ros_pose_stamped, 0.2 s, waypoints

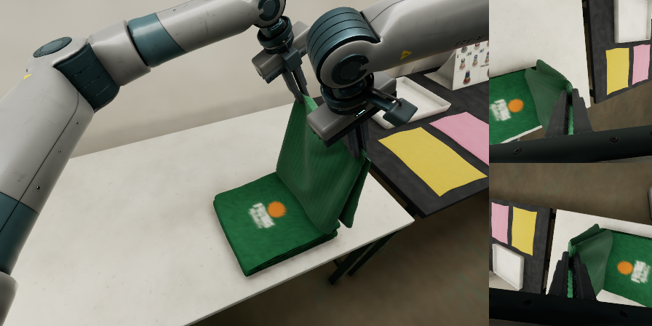R 486 -233 388, 21 -45 -87, -35 79 -50, 8. L 682 -149 388, 19 -46 -87, 35 -79 50, 8. Base. Head 0 48. Camera 136 -1 738, 67 0 -75, 0 -100 0
right_pose: {position: {x: 0.4864, y: -0.2331, z: 0.3882}, orientation: {x: -0.200, y: 0.945, z: -0.252, w: 0.059}}
right_gripper: {position: 0.0076}
left_pose: {position: {x: 0.6820, y: -0.1495, z: 0.3881}, orientation: {x: 0.946, y: 0.196, z: 0.045, w: 0.254}}
left_gripper: {position: 0.0076}
base: {forward: 0.0000, left: 0.0000, turn_left: 0.000}
head: {pan: 0.001, tilt: 0.838}

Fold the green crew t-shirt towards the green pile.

right_pose: {position: {x: 0.5119, y: -0.2771, z: 0.4120}, orientation: {x: -0.197, y: 0.942, z: -0.265, w: 0.059}}
right_gripper: {position: 0.0071}
left_pose: {position: {x: 0.6961, y: -0.1971, z: 0.4121}, orientation: {x: 0.943, y: 0.194, z: 0.050, w: 0.264}}
left_gripper: {position: 0.0067}
